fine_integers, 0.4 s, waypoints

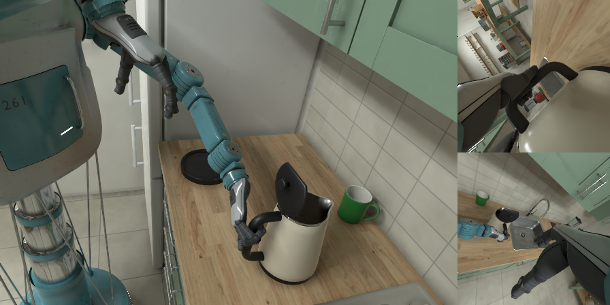R 410 22 446, 0 0 -100, 100 0 0, 96, tips 15 -12 123, 21 106 124, 4 106 125. L 663 151 138, 96 7 -27, -3 99 15, 0, tips 65 -96 78, 22 -65 95, 5 -54 86. Camera 767 -378 713, -34 75 -57, 87 48 11
40961,2238,44647,-22194,-22221,-1,9600,1500,-1199,12308,2123,10561,12426,403,10631,12534,66256,15081,13795,764,18495,1662,0,6522,-9639,7842,2239,-6464,9546,495,-5361,8610

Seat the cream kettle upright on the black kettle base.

40917,2210,44662,-22201,-22219,-9,9600,1500,-1198,12309,2123,10560,12426,403,10630,12534,66450,14736,13795,711,18369,1624,0,6410,-9555,8046,2245,-6134,9212,493,-5030,8217
